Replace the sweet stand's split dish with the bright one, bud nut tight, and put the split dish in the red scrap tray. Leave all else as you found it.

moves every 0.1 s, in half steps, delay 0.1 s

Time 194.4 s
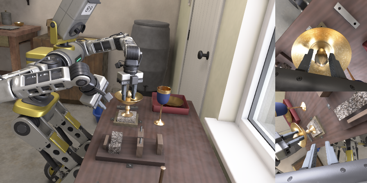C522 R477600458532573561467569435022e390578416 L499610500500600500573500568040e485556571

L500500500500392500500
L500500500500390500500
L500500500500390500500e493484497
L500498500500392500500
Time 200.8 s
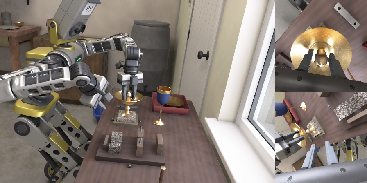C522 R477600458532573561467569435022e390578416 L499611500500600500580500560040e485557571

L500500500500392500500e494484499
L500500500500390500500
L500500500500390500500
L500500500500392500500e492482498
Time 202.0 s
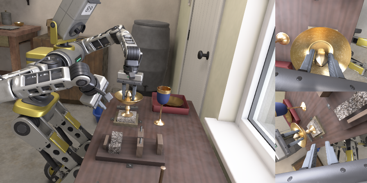C522 R477600458532573561467569435022e390578416 L499611500500600500401500510028e480547569

L500500500500538500500
L500500500500586500500
L500500500500606500500e511516505
L500500500500610500500
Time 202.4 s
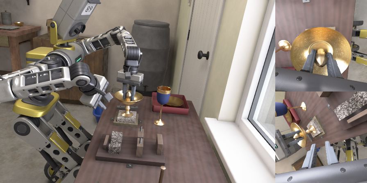C522 R477600458532573561467569435022e390578416 L499611500500600500411500545028e481548569

L500500500500610500500
L500500500500610500500e507516503
L500500500500610500500
L500500500500610500500
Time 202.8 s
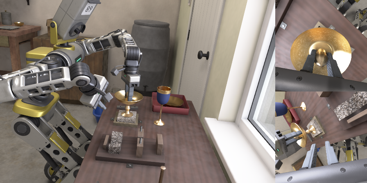C522 R477600458532573561467569435022e390578416 L499611500500600500472500596028e483552570

L500500500500610500500e507514503
L500500500500612500500
L500500500500612500500e506512501
L500500500500610500500
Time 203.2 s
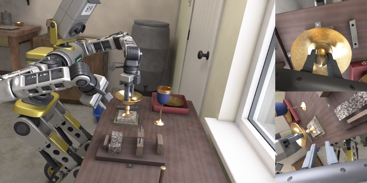C522 R477599458532573561467569435022e390578416 L499611500500600500552500585028e485555571

L500500500500610500500
L500500500500610500500e503510501
L500500500500610500500
L500500500500610500500
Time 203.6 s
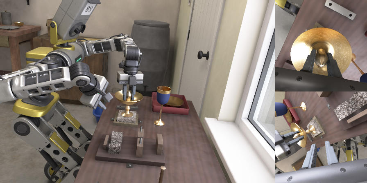C522 R477600458532573561467569435022e390578416 L499611500500600500598500519028e486558571

L500500500500610500500e503508501
L500500500500612500500
L500500500500612500500
L500500500500610500500e503512501
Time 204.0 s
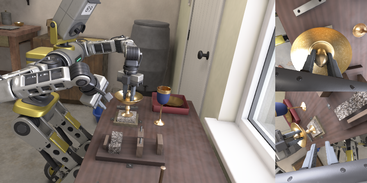C522 R477599458532573561467569435022e390578416 L499611500500600500580500441028e486561571

L500500500500610500500
L500500500500610500500e502506499
L500500500500610500500
L500500500500610500500
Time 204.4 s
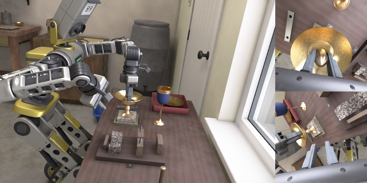C522 R477599458532573561467569435022e390578416 L499611500500600500501500400028e487563571

L500500500500612500500e500504500
L500500500500612500500
L500500500500610500500
L500500500500602500500
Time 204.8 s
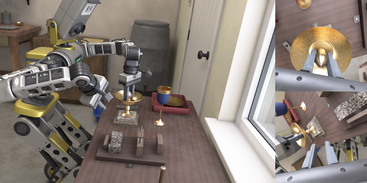C522 R477600458532573561467569435022e390578416 L499611500500600500427500432028e487565571

L500500500500564500500
L500500500500524500500
hold
hold
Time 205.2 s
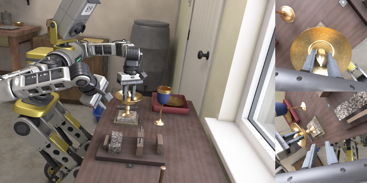C522 R477600458532573561467569435022e390578416 L499611500500600500410500456028e487566570

L500500500500496500512
L500500500500484500500e498490501
L500500500500448500500
L500500500500412500500
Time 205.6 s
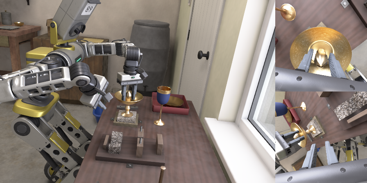C522 R477600458532573561467569435022e390578416 L499611500500600500415500447040e487565570

L500500500500396500500
L500500500500392500500e498490501
L500500500500390500500
L500500500500390500500
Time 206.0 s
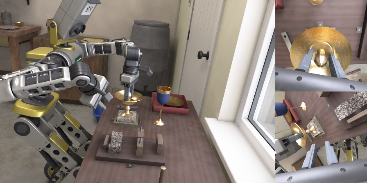C522 R477600458532573561467569435022e390578416 L499611500500600500476500403040e487564571

L500500500500390500500e498490501
L500500500500392500500
L500500500501392502500
L500500500501390502500e496488498
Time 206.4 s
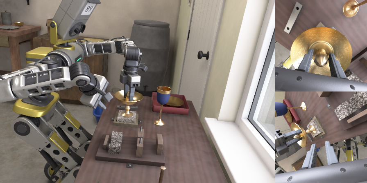C522 R477600458532573561467569435022e390578416 L499611500500600500563500422040e487562571

L500500500500390500500
L500500500500392500500
L500500500500392500500e497490499
L500500500500390500500
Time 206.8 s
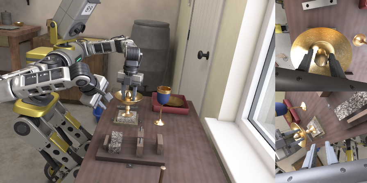C522 R477600458532573561467569435022e390578416 L499611500500600500598500483040e486560571

L500500500500390500500
L500500500501390502500e494484499
L500500500500392500500
L500500500500392500500
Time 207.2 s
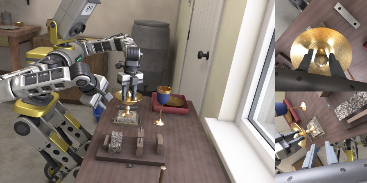C522 R477599458532573561467569435022e390578416 L499611500500600500580500560040e486558571

L500500500500390500500e494486499
L500498500500390500500
L500498500500392500500
L500500500500392500500e492484498
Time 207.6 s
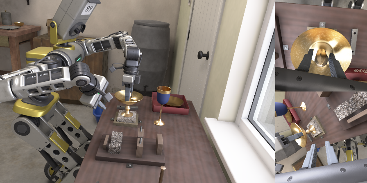C522 R477600458532573561467569435022e390578416 L499611500500600500511500599040e484555571

L500502500500390500500
L500500500500390500500e491482497
L500500500500392500500
L500498500500392500500
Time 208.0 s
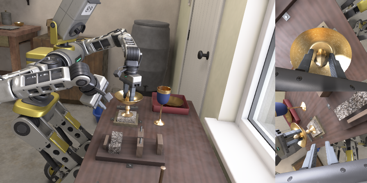C522 R477600458532573561467569435022e390578416 L499611500500600500435500576040e483551570

L500500500500390500500e489480495
L500500500500398500460
L500500500500432500500
L500500500500470500500
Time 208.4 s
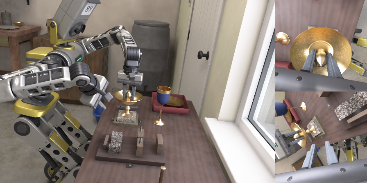C522 R477599458532573561467569435022e390578416 L499611500500600500401500510028e481547569

hold
hold
L500500500500532500500
L500500500500564500500e505508504
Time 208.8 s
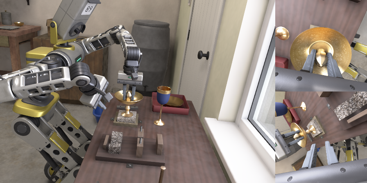C522 R477600458532573561467569435022e390578416 L499611500500600500400500506028e480547569

L500500500500576500500
L500500500500578500500
L500500500500578500500
L500500500500576500500e505510504
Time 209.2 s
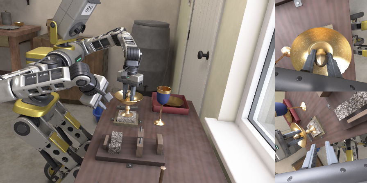C522 R477600458532573561467569435022e390578416 L499611500500600500424500564028e482551570

L500500500498576501500
L500500500500574500500
L500500500500556500500
L500500500500536500500
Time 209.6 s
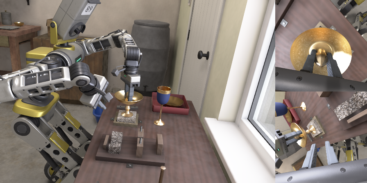C522 R477600458532573561467569435022e390578416 L499611500500600500462500592028e483552570

L500500500500526500500e500498500
L500500500500526500500
L500500500500526500500
L500500500500528500500
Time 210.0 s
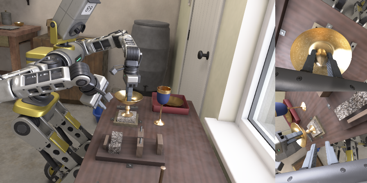C522 R477600458532573561467569435022e390578416 L499611500500600500482500598028e484553570

L500500500500546500500
L500502500500566500500
L500502500500574500500e503508501
L500502500500576500500
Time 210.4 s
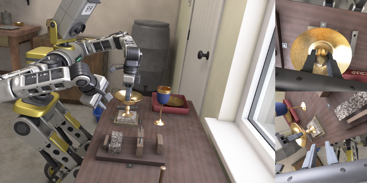C522 R477600458532573561467569435022e390578416 L499611500500600500521500598028e485555571

L500502500500578500500
L500502500500578500500
L500502500500578500500e503506501
L500502500500576500500
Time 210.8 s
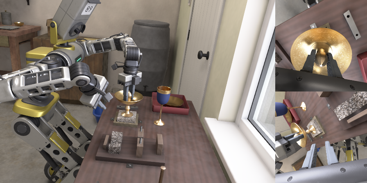C522 R477600458532573561467569435022e390578416 L499611500500600500571500570028e485557571

L500502500500576500500
L500502500500578500500
L500502500500578500500e502506499
L500502500500576500500
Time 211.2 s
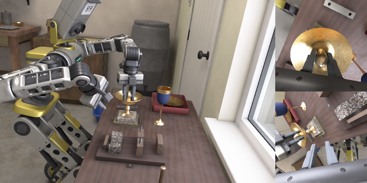C522 R477600458532573561467569435022e390578416 L499611500500600500598500520028e486559571

L500502500500576500500
L500502500500574500500
L500502500500558500500
L501500502500474500500
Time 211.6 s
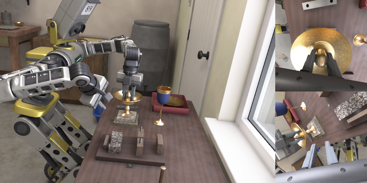C522 R477599458532573561467569435022e390578416 L498611500500600500593500464028e487561571

hold
hold
hold
hold
L503500501500508500500e498494501
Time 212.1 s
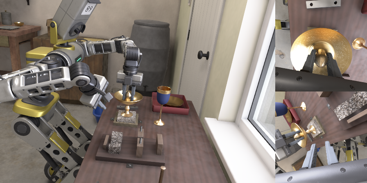C522 R477600458532573561467569435022e390578416 L498611500500600500598500482028e487561571

L503500501500520500500
L500500500500528500500
L500500500500530500500
L503500501500530500500
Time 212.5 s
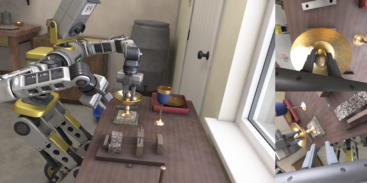C522 R477600458532573561467569435022e390578416 L498611500500600500595500469028e487561571

L503500501500530500500
L502500499500522500500
hold
hold
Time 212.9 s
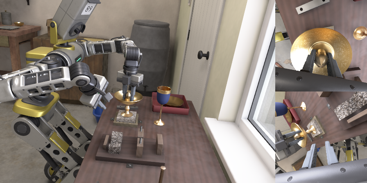C522 R477599458532573561467569435022e390578416 L499611500500600500589500455028e487562571

L500500500500512500500
L500500500500522500500
L501500502500524500500
L503500501500522500500
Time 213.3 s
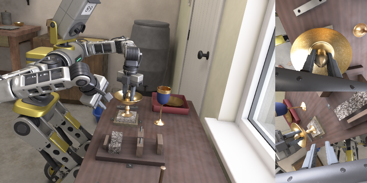C522 R477600458532573561467569435022e390578416 L499611500500600500584500446028e487562571

L502500499500514500500
L502500499500508500500
hold
hold
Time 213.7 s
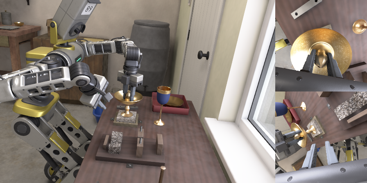C522 R477600458532573561467569435022e390578416 L499611500500600500581500441028e487562571

L500500500500502500522
hold
hold
L499500498
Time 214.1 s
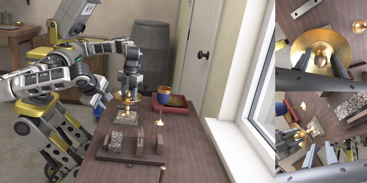C522 R477600458532573561467569435022e390578416 L499611500500600500580500440050e487562571

L499498498
L500488500
L500472500
L500448500e489468495
L498430501
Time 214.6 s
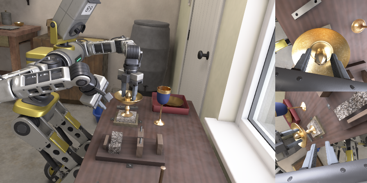C522 R477600458532573561467569435022e390578416 L499608500500600500580500440050e486561571

L489418512
L478418525
L468438541
L462466550e507474553
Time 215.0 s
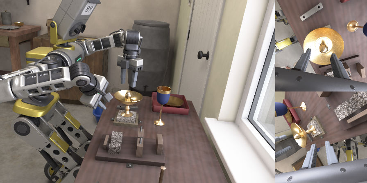C522 R477600458532573561467569435022e390578416 L496592503500600500580500440050e484552572

L468484541
L478492527
L489496512
hold
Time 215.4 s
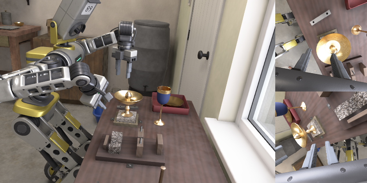C522 R477600458532573561467569435022e390578416 L489586512500600500580500440050e485548582

hold
L500502500
hold
hold
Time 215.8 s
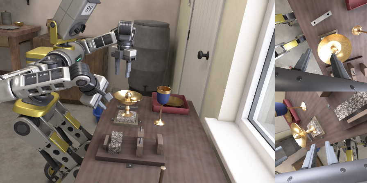C522 R477600458532573561467569435022e390578416 L489586512500600500580500440050e485548582

hold
hold
hold
hold
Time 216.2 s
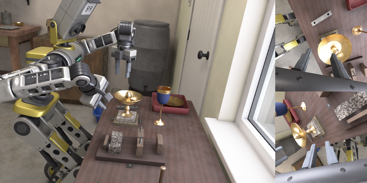C522 R477600458532573561467569435022e390578416 L489586512500600500580500440050e486548582

done
